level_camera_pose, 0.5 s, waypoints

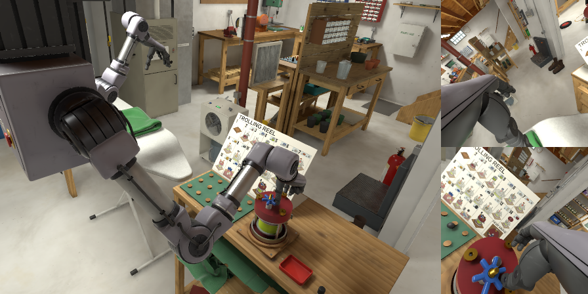R 257 624 755, 0 100 0, 62 0 78, 57, tips 16 13 125, 24 85 126, 5 85 125, -11 40 66, -27 38 59. L -271 390 1379, 0 100 0, -73 0 -68, 96, tips 15 12 123, 26 -105 124, 5 -106 125, -16 -106 122, -40 -102 103. Base. Camera 805, 4 51 86, 100 -7 0
R564656439500600500562500578057t500500500i500500500m500500500r500500500l500500500 L432597595500600500427500432096t500500500i500500500m500500500r500500500l500500500 B500500500

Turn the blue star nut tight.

R552656440500600500555500584062t499495499m500501500
